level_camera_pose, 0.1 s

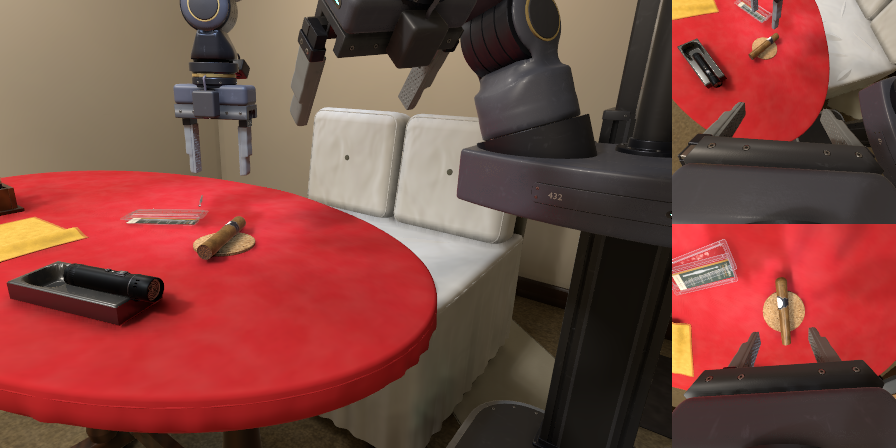R -179 135 685, 0 100 0, 99 0 -15, 70. L 22 22 436, -24 75 62, 88 -10 47, 110. Camera 267, 1 32 95, 100 -2 0
R455534421500600500599500485070 L505505359476575562588490547110

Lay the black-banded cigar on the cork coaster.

done
